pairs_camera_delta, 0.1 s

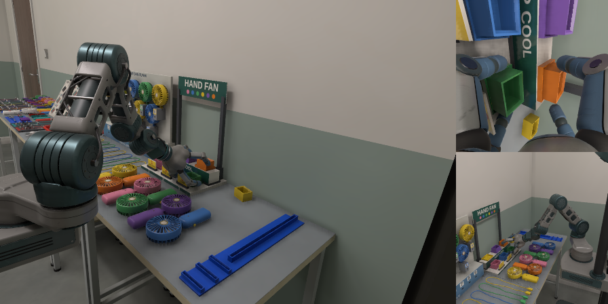R -126 67 1083, 55 38 75, 81 -45 -37, 98, tips 0 -61 157, 61 0 157, 0 56 157, -61 0 157. Base. Camera 464, 7 -95 -30

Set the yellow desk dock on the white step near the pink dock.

position x=+3 y=-18 z=-9 rotation rx=+0.3 ry=+0.6 rz=-0.2 grip=+1 thumb thumb_x=+0 thumb_y=+2 thumb_z=+0 index index_x=-1 index_y=+0 index_z=+1 middle middle_x=+0 middle_y=+2 middle_z=+0 ring ring_x=+2 ring_y=+0 ring_z=+0 | base forward=+0 left=+0 turn_left=+0.0
